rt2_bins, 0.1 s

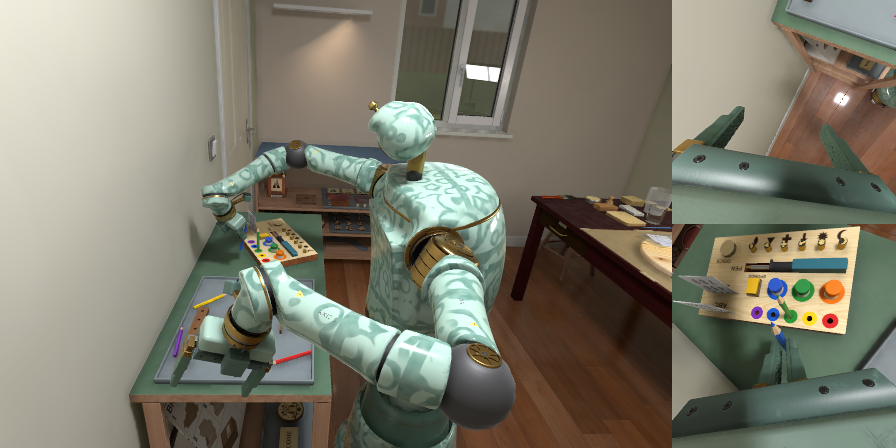R 529 -392 107, -30 -45 -84, -71 69 -11, 8. L 486 372 220, 42 -9 -90, -90 -16 -41, 105. Base. Camera 367 873 735, -11 -90 -41, -99 10 6

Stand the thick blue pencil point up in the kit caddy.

0 123 114 128 124 140 134 238 128 128 128 128 128 128 11 128 128 128
